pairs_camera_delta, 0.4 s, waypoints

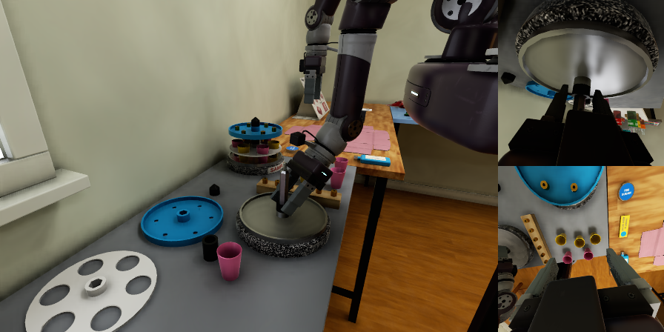R 205 -221 827, 1 93 38, 42 -35 84, 94. L 78 85 593, -60 80 9, 33 35 -87, 48. Base. Camera 370, -1 -93 -38

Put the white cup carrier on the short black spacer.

R: position x=+0 y=+0 z=+0 rotation rx=+0.1 ry=+0.0 rz=+0.0 | L: position x=+11 y=-12 z=-2 rotation rx=+0.0 ry=-0.1 rz=+0.0 grip=-1 | base forward=+0 left=+0 turn_left=+0.0
